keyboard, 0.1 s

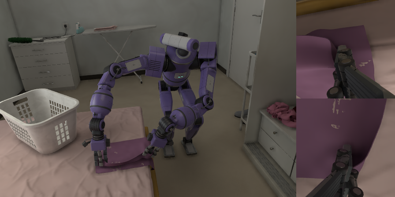R -338 895 1024, -4 99 -14, 9 -14 -99, 0. L -56 885 1068, -45 89 9, 9 14 -99, 0. Camera 1375, -3 43 90, 100 7 0

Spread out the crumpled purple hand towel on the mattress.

R> d1
